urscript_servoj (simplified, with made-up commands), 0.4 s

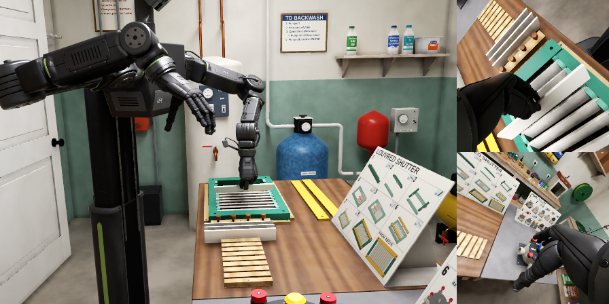R joints 121 105 -105 123 -100 71 -161, 400 -440 413, 0 0 -100, 100 0 0, 81, tips 13 -10 103, 18 89 104, 3 90 105, -11 90 102, -24 88 86. L joints 69 43 -112 115 56 -60 16, 336 149 106, -20 49 -85, -32 79 53, 0, tips 13 -32 103, 20 -44 105, 5 -44 105, -9 -35 47, -18 -35 43. Torso joints 902. Base. Camera 747 -1185 539, -32 92 -21, 94 33 -2
right: servoj([2.1125, 1.8376, -1.8403, 2.1425, -1.7539, 1.2470, -2.8105])
right: rq_move(0)
right: set_thumb([0.013, -0.010, 0.103])
right: set_index([0.018, 0.089, 0.104])
right: set_middle([0.003, 0.090, 0.105])
right: set_ring([-0.011, 0.090, 0.102])
right: set_little([-0.024, 0.088, 0.086])
left: servoj([1.1984, 0.7457, -1.9624, 2.0095, 0.9723, -1.0554, 0.2794])
left: rq_move(255)
left: set_thumb([0.013, -0.032, 0.103])
left: set_index([0.020, -0.044, 0.105])
left: set_middle([0.005, -0.044, 0.105])
left: set_ring([-0.009, -0.035, 0.047])
left: set_little([-0.018, -0.035, 0.043])
set_torso([0.902])
set_base([0.000, 0.000, 0.0000])

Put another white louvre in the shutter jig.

right: servoj([2.1119, 1.8376, -1.8410, 2.1426, -1.7549, 1.2462, -2.8103])
left: servoj([1.1792, 0.9133, -2.0565, 2.0117, 0.9395, -1.0916, 0.1649])
left: set_thumb([0.019, -0.069, 0.079])
left: set_index([0.015, -0.025, 0.094])
left: set_middle([0.003, -0.027, 0.093])
